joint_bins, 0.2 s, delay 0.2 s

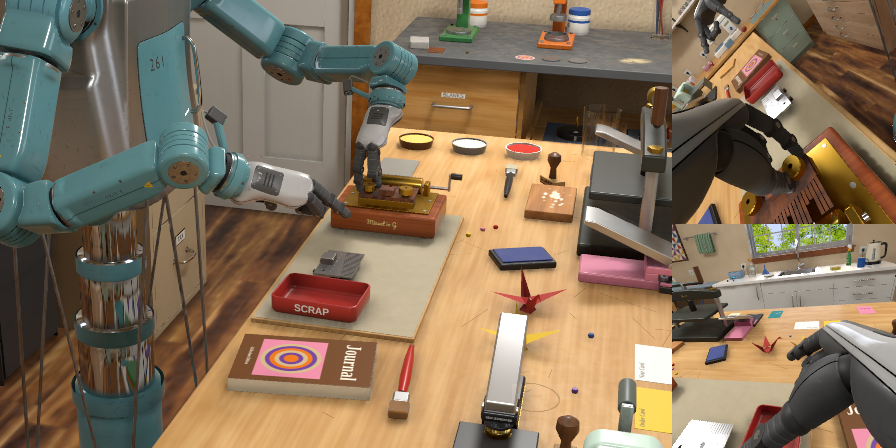R joints -2 33 11 120 64 -61 32, 438 -250 182, 15 74 -65, 99 -16 5, 72, tips 15 -12 123, 16 106 124, 6 44 75. L joints 42 33 -42 90 79 -79 -54, 445 139 93, 0 -1 -100, 0 100 -1, 2, tips 3 -34 125, 29 -58 126, 6 -44 72. Torso joints 425. Base. Camera 843 -1717 755, -22 90 -36, 97 25 2

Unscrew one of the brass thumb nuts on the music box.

128 128 128 128 128 128 128 190 128 128 128 128 128 128 128 128 128 128 128 128 128 128 128 128 0 130 128 127 126 128 127 128 128 128 128 128 128 128
